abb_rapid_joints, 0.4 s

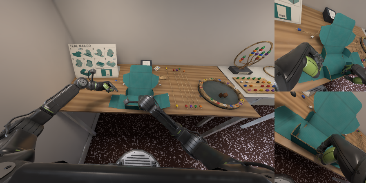R joints 25 10 -49 108 1 -93 52, 437 -7 842, -5 6 -100, 100 0 -5, 0, tips 15 35 123, 22 47 124, 6 47 123, -10 43 56, -22 42 51. L joints 38 48 -44 86 95 -52 40, 520 168 914, -23 -84 -49, -93 3 37, 0, tips 21 -44 80, 18 -48 125, 6 -43 74, -10 -41 66, -23 -39 60. Torso joints 452. Base. Head 2 50. Camera 97 4 1417, 64 2 -77, 4 -100 0
T_ROB_R: MoveAbsJ [25.1,9.6,-48.9,107.9,0.8,-92.6,51.8], vmax, fine, tool0;
T_ROB_R: g_MoveTo 0.0;
T_ROB_R: Set_thumb [15.2,35.0,123.2];
T_ROB_R: Set_index [22.4,47.0,124.3];
T_ROB_R: Set_middle [6.0,46.8,123.2];
T_ROB_R: Set_ring [-9.9,43.0,56.1];
T_ROB_R: Set_little [-22.0,42.2,50.8];
T_ROB_L: MoveAbsJ [38.2,48.3,-43.6,86.4,95.3,-51.7,40.0], vmax, fine, tool0;
T_ROB_L: g_MoveTo 0.0;
T_ROB_L: Set_thumb [20.9,-43.9,80.3];
T_ROB_L: Set_index [17.6,-47.7,124.5];
T_ROB_L: Set_middle [5.8,-43.2,74.3];
T_ROB_L: Set_ring [-9.8,-40.6,66.1];
T_ROB_L: Set_little [-22.5,-38.6,59.9];
Set_torso [452.2];
Set_base [0.0,0.0,0.0];
Set_head [2.0,50.0];

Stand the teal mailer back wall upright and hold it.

T_ROB_R: MoveAbsJ [24.7,9.7,-49.3,107.1,0.7,-91.9,51.9], vmax, fine, tool0;
T_ROB_R: Set_thumb [19.4,67.0,107.9];
T_ROB_R: Set_index [19.1,34.2,117.9];
T_ROB_R: Set_middle [4.8,36.2,116.8];
T_ROB_R: Set_ring [-10.0,42.9,56.0];
T_ROB_R: Set_little [-21.6,42.2,50.7];
T_ROB_L: MoveAbsJ [41.0,44.0,-41.2,71.6,104.4,-58.8,42.0], vmax, fine, tool0;
T_ROB_L: Set_thumb [20.8,-44.2,80.3];
T_ROB_L: Set_index [16.7,-48.5,124.4];
T_ROB_L: Set_middle [5.7,-43.2,74.2];
T_ROB_L: Set_ring [-9.8,-40.6,66.0];
T_ROB_L: Set_little [-22.4,-38.7,60.1];
Set_base [0.1,0.1,0.0];
